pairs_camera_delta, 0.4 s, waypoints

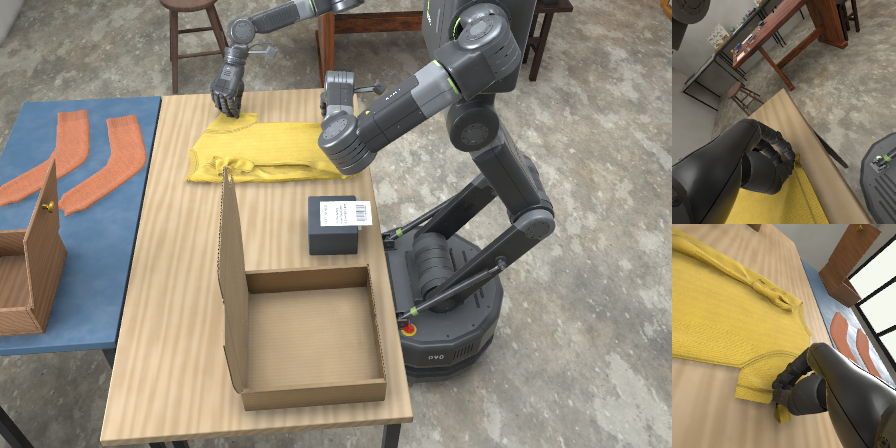R -284 -311 1770, 0 68 73, -40 67 -63, 0, tips 16 39 125, 23 50 126, 7 49 126, -13 47 122, -28 49 109. L 16 -279 1741, 0 68 73, 7 73 -68, 0, tips 19 -46 121, 26 -58 125, 4 -51 122, -13 -52 122, -28 -54 109. Base. Camera 1088, 0 -69 -73

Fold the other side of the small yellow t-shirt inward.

R: position x=+1 y=+2 z=+2 rotation rx=+0.0 ry=+0.1 rz=-0.1 thumb thumb_x=+4 thumb_y=+41 thumb_z=-23 index index_x=-4 index_y=-22 index_z=-11 middle middle_x=-2 middle_y=-11 middle_z=-6 ring ring_x=+0 ring_y=+0 ring_z=+0 little little_x=+0 little_y=+0 little_z=+0 | L: position x=+1 y=+3 z=+2 rotation rx=-0.5 ry=-0.2 rz=-0.7 thumb thumb_x=+1 thumb_y=-27 thumb_z=-15 index index_x=-6 index_y=+22 index_z=-9 middle middle_x=+0 middle_y=+4 middle_z=-2 ring ring_x=+0 ring_y=+1 ring_z=+0 little little_x=+0 little_y=+2 little_z=+0 | base forward=+0 left=+0 turn_left=+0.0
